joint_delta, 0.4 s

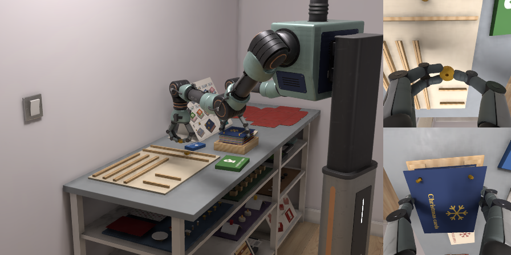R joints 46 0 42 -2 -87 -17, 639 -243 83, 0 -4 -100, 95 30 -1, 123, tips 0 -72 146, 12 68 147, -12 68 148. L joints 39 -12 58 -9 -98 22, 611 133 120, 0 0 -100, -96 -27 0, 17, tips 0 19 129, 12 -15 130, -12 -15 131. Torso joints 816. Base. Camera -908 1490 741, 70 -66 -26, -68 -73 0

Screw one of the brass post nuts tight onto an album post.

R500500501500499493502t500498500i500502500m500502500 L500500501500500500485t500496498i500504498m500505498 B500500500
